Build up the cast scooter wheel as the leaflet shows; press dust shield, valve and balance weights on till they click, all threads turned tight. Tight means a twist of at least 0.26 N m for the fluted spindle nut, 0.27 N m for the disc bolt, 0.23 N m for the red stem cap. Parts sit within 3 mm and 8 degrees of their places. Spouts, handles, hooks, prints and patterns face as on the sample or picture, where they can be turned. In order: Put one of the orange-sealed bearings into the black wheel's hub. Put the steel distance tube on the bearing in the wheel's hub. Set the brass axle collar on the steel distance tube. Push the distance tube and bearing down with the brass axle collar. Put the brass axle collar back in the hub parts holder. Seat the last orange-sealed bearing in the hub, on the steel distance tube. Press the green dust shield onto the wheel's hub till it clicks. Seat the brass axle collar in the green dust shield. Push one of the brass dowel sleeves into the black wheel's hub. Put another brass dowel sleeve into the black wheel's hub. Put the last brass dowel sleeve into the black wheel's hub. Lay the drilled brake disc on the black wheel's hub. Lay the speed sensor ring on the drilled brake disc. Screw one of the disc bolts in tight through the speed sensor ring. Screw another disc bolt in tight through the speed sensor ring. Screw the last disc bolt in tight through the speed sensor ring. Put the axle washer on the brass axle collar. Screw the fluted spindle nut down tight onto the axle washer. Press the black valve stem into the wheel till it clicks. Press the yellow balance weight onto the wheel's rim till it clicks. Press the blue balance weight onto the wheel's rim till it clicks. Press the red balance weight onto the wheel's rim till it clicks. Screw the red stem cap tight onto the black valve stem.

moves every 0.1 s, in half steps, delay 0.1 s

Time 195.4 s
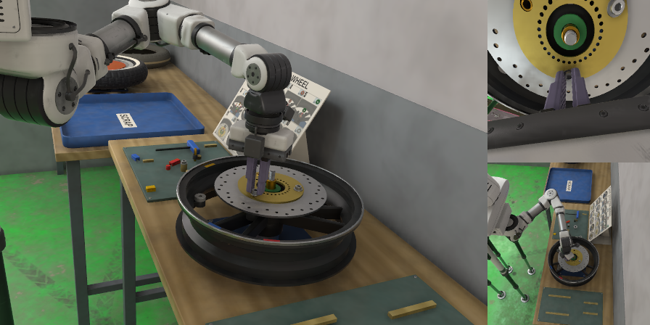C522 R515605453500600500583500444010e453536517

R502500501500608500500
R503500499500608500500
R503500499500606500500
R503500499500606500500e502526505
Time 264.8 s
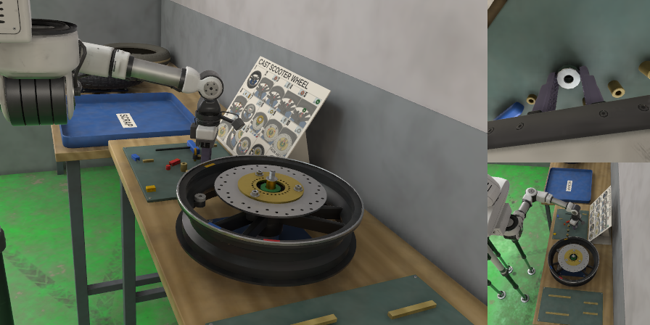C522 R486636544500600500493500400032e399560523

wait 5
R500486500
R500470500
R500448500
R501428498
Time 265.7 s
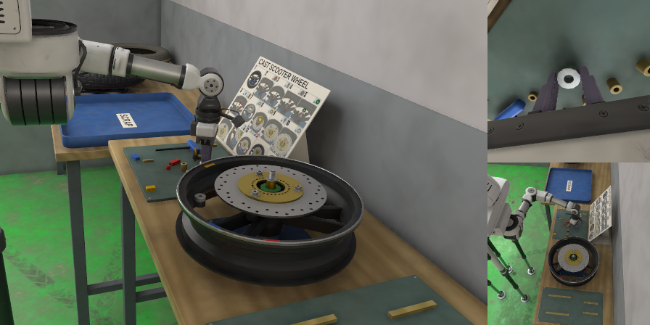C522 R487631544500600500493500400032e399557523

R504412491500494500500
R509408476500484500500
R521424450499466502500
R532444427499450502500
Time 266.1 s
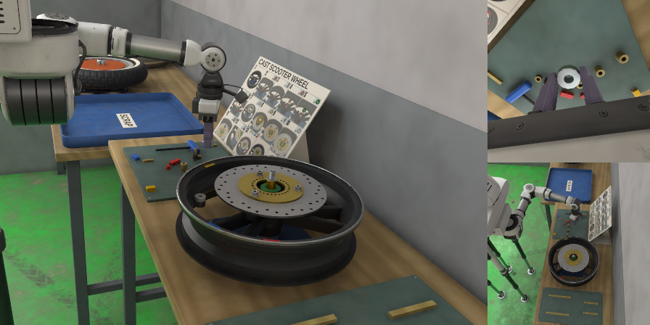C522 R488613540501600501502501400032e400546523

R539458414500442500500
R540464411500438500500e535476503
R540468411498436499500
R540468411498436499500
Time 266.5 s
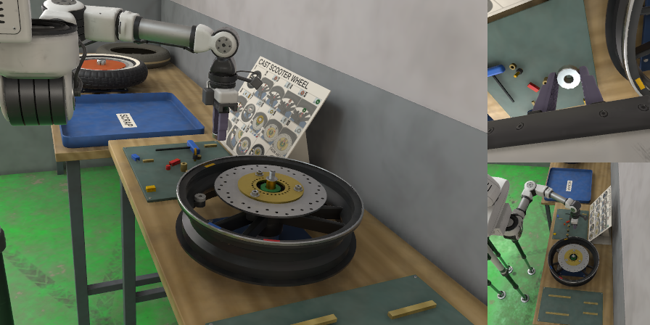C522 R497603521500600501544501410032e407540523

R540466411500436500500
R539466410500436500500
R540468411500436500500
R540468411498436499500
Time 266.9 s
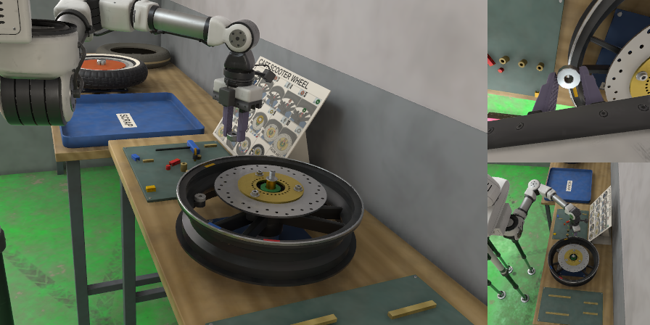C522 R506596502500600501581500441032e419531522

R541466409498436499500e567480491
R540466411500436500500e571494493
R540466411500438500500e576502491
R540468412500438500500e577498484
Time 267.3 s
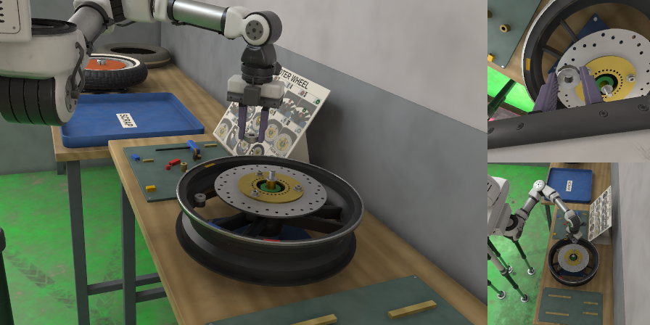C522 R515589482500600501599500485032e435528520

R538472416498440499500e571482476
R532478427498448499500e562486477
R520496454500466500500e545508489
R510514480500484500500e525524501
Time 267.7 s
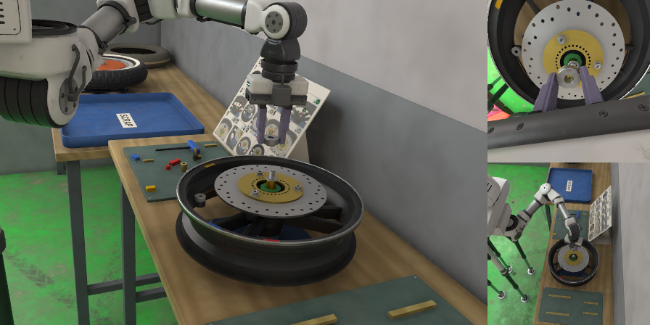C522 R523583465500600500597500525032e448526516

R504514495e509518504
R501506498
hold
hold
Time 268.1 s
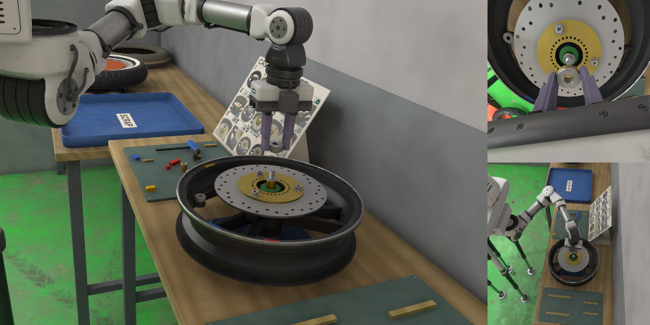C522 R524586463500600500596500529032e450529516

R499510502
R499520502
R502532501
R502540501
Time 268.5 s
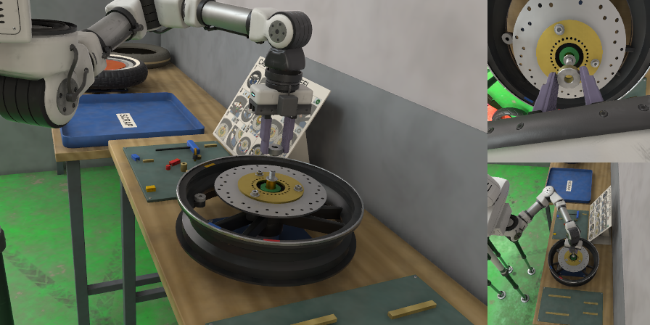C522 R524589464500600500596500529032e450530517

R500534500
R500524500
R500518500
R500516500
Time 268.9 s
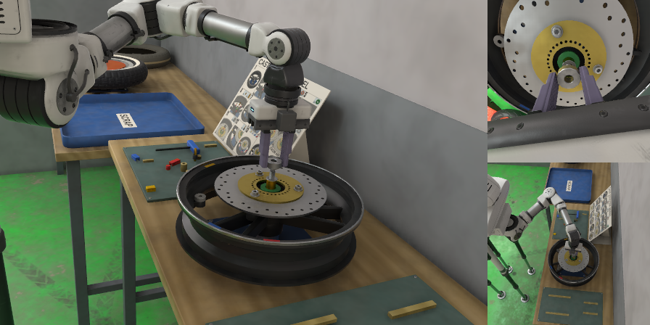C522 R524596464500600500596500529032e451533517

R500514500
R500512500
R500506500
hold
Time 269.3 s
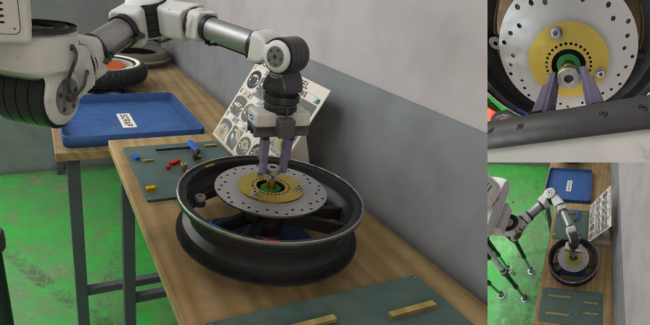C522 R524599463500600500596499529032e451534517

hold
R500500500500546500500
R500502500500592500500
R500500500500610500500e504530506
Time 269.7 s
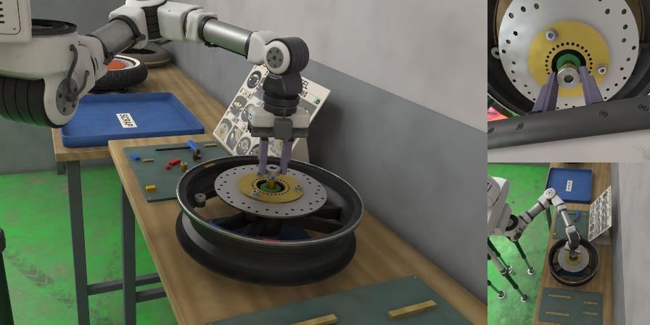C522 R524599463500600500600500496032e451536518

R500500500500610500500
R500500500500610500500
R500500500500612500500
R500500500500612500500
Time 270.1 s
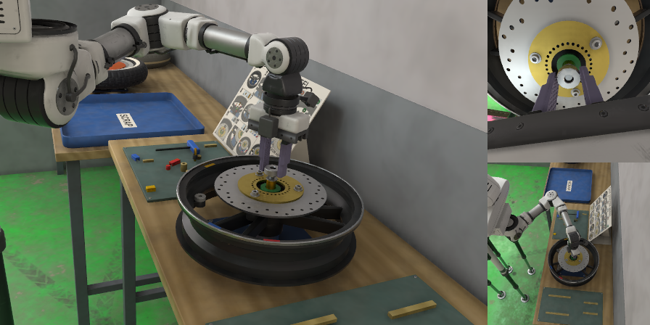C522 R524599463500600500564500423032e452542519

R500500500500610500500
R500500500500610500500
R502500501500610500500
R500500500500610500500
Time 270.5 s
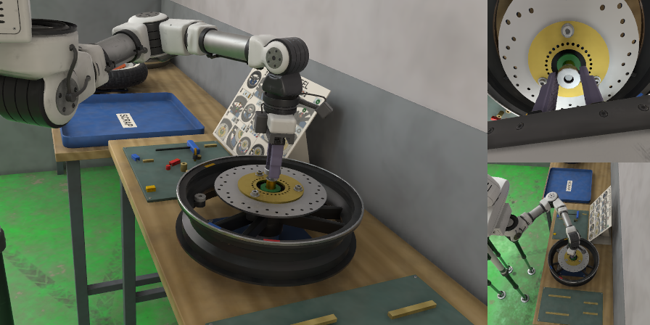C522 R524599463500600500486500401032e452545519

R500500500500612500500e504524501
R500500500500612500500
R502500501500610500500
R502500501500610500500
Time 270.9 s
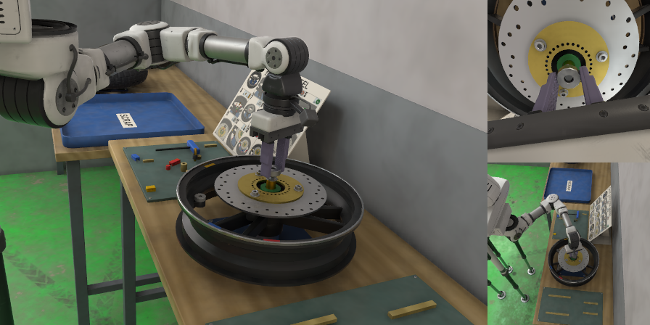C522 R524599463500600500417500444032e453550520

R502500501500610500500
R500500500500612500500
R500500500500612500500
R502500501500610500500
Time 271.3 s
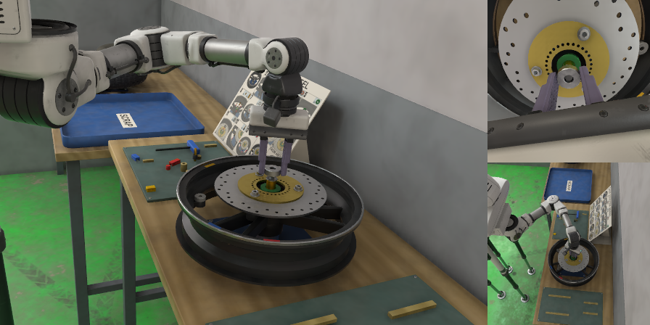C522 R524599463500600500403500524032e453552520

R502500501500610500500
R502500501501612498500
R500500500500612500500e495486502
R500500500500610500500
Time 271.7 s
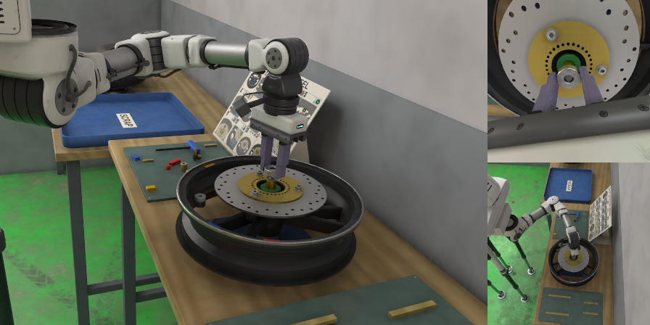C522 R524599463500600500453500588032e453553520

R502500501500610500500
R502500501500610500500
R502500501501604498510
R502500501501568498500
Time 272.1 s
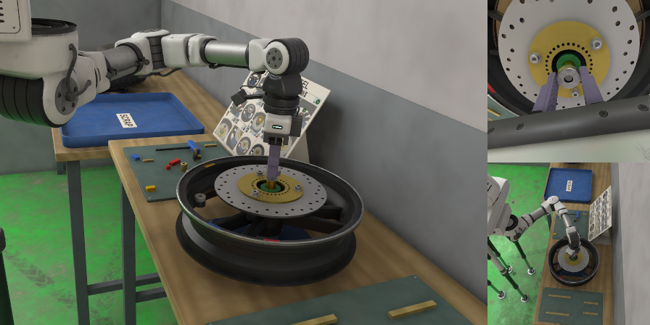C522 R524599463500600500532500595032e454554520

R502500501500526500500
R502500501500502500500
R500500500500488500500
R498500499500452500500
